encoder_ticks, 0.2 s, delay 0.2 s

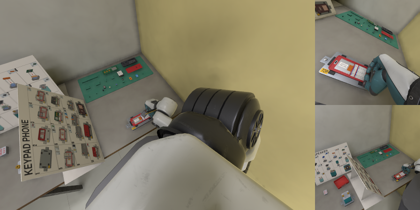R joints -33 14 127 1 -58 38, 284 -272 14, 6 21 -98, 92 -38 -3, 0, tips 18 35 107, 19 55 109, 7 44 66, -10 42 59, -22 41 53. Torso joints 448. Base. Head -50 60. Camera 32 -55 684, 32 -38 -87, -76 -64 0
1676,2208,3494,2064,1391,2481,0,18,35,107,19,55,109,7,44,66,-10,42,59,-22,41,53,448,0,0,2048,1480,2730

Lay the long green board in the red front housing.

1676,2208,3494,2064,1391,2481,5,18,32,106,18,61,108,7,43,72,-10,42,61,-22,40,58,448,0,0,2048,1480,2729
